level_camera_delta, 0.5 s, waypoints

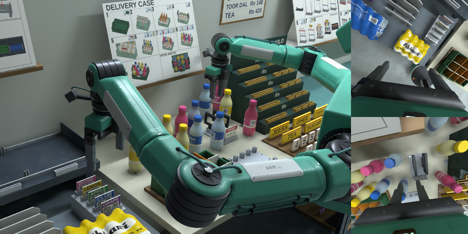R 214 705 1701, 1 100 -1, 74 0 68, 36. L -129 592 991, 0 100 0, 46 0 89, 110. Base. Camera 901, 3 43 90, 100 -7 0

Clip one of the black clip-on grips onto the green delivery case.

R502509538501500500500 L500500500 B500500500
